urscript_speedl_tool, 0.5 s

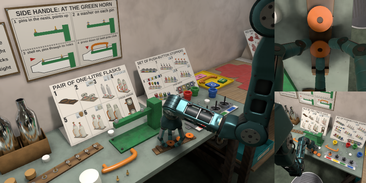R 116 629 751, 0 100 0, -5 0 -100, 36, tips 0 -27 152, 22 13 153, -23 13 153. Base. Camera 1391, -2 44 90, 100 5 0

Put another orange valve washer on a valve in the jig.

speedl(in_tool([0.000, 0.000, 0.000, 0.00, 0.00, 0.00]), a=5)
rq_move(225)
set_thumb([0.000, 0.005, -0.001])
set_index([-0.008, -0.004, -0.003])
set_middle([0.008, -0.004, -0.003])
set_base([0.000, 0.000, 0.000])
